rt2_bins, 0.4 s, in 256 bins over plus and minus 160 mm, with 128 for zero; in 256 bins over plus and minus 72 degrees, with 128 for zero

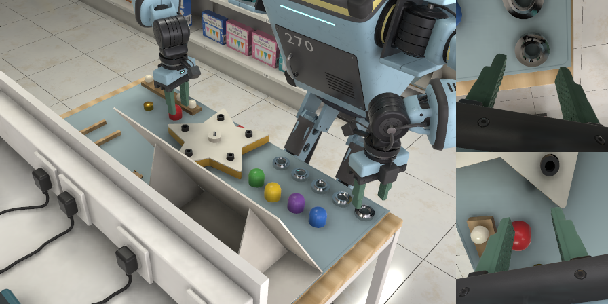R 433 -189 81, 0 2 -100, 99 15 1, 41. L 364 356 63, 0 1 -100, -93 38 0, 54. Base. Camera 1117 694 809, -55 -56 -62, -71 71 -1

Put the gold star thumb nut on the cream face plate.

0 130 44 124 127 127 141 160 128 128 128 128 128 128 129 128 128 128
